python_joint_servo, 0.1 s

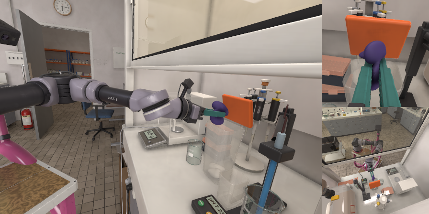R joints -113 86 -90 116 2 -56 -70, 649 510 269, 70 69 -15, 70 -71 0, 9. Camera 656 -26 404, -39 89 -24, 91 42 6
arm.servo_j([-1.967, 1.505, -1.564, 2.022, 0.028, -0.976, -1.219])
arm.gripper.move(0.009)

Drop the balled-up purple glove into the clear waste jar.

arm.servo_j([-1.924, 1.530, -1.553, 1.953, 0.052, -0.946, -1.222])
arm.gripper.move(0.004)
